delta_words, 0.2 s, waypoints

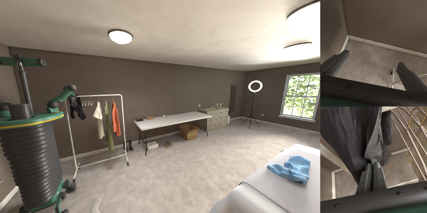R -1493 169 1814, -26 73 63, 93 0 37, 4. L -1950 553 1529, -33 71 63, 88 0 47, 109. Base. Camera 916, 0 17 99, 100 2 0

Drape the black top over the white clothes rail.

R left 4 down 45 away 8 tipnear 1 ccw 1 tipright 1 close 1 L right 0 B500500500
